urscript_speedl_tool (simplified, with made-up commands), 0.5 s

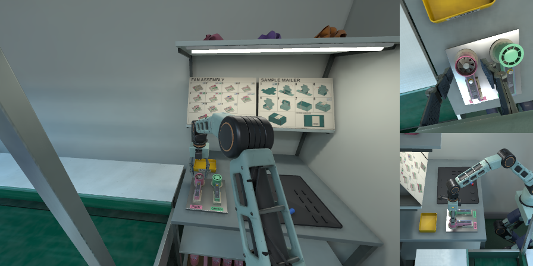R -2 515 586, 0 100 0, 99 0 -11, 66. Camera 605, 0 42 91, 100 0 0

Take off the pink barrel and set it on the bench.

speedl(in_tool([0.002, 0.001, 0.034, 0.00, 0.00, 0.00]), a=5)
rq_move(133)
